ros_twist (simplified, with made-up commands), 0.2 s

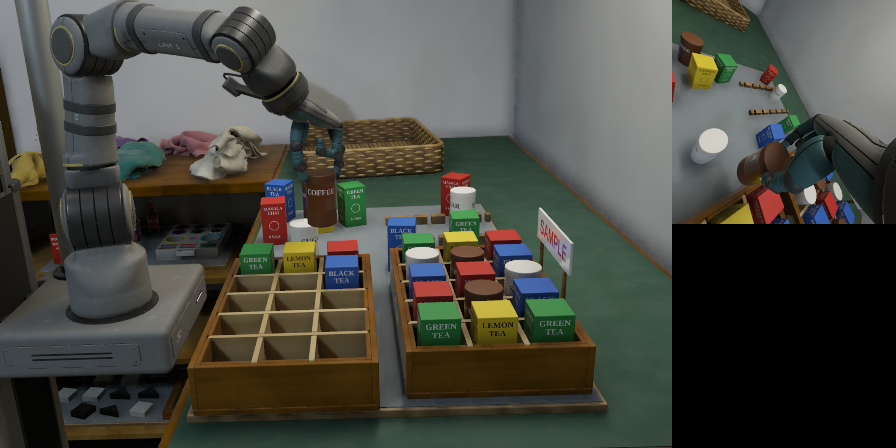R 425 -99 184, 0 0 -100, 85 52 0, 25, tips 13 13 104, 13 64 105, 5 37 54. Base. Camera 476 -1046 415, -3 95 -31, 100 2 -4

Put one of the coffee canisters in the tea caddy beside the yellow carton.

twist: {linear: {x: -0.060, y: -0.229, z: 0.042}, angular: {x: 0.02, y: -0.02, z: -0.03}}
gripper: {position: 0.010}
thumb: {thumb_x: 0.000, thumb_y: 0.000, thumb_z: 0.000}
index: {index_x: 0.000, index_y: 0.000, index_z: 0.000}
middle: {middle_x: 0.000, middle_y: 0.000, middle_z: 0.000}
cmd_vel: {linear: {x: 0.000, y: 0.000}, angular: {z: 0.00}}
